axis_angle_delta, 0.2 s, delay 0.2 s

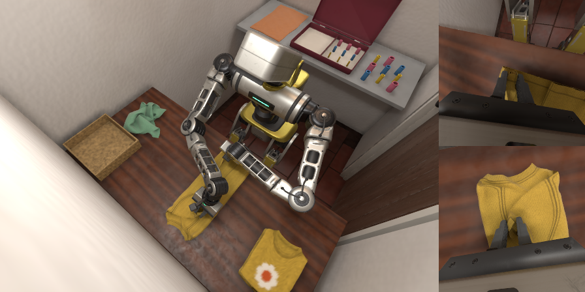R 536 40 848, 37 -14 -92, -3 -99 14, 20. L 233 -44 846, -30 -37 -88, -5 93 -37, 20. Base. Camera 695 233 1811, -41 -30 -86, -63 78 3

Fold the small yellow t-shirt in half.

right position: 0.0 1.8 0.3; rotation: 0.68 -0.74 0.00 1.4; gripper: 2.3
left position: 0.1 2.1 0.2; rotation: 0.96 0.27 -0.01 0.7
base: 0.0 0.0 0.0
